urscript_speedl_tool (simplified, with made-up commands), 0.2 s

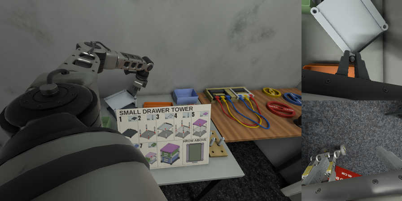R 504 240 -261, 0 100 0, 56 0 -83, 110. L -100 449 610, -37 93 7, 17 0 99, 13. Base. Head 56 40. Camera 592, 0 64 77, 100 0 0

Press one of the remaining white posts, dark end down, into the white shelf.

right: speedl(in_tool([0.000, 0.000, 0.000, 0.00, 0.00, 0.00]), a=5)
right: rq_move(0)
left: speedl(in_tool([0.007, 0.000, -0.013, 0.00, 0.00, 0.00]), a=5)
left: rq_move(255)
set_base([0.000, 0.000, 0.00])
set_head([0.00, 0.00])
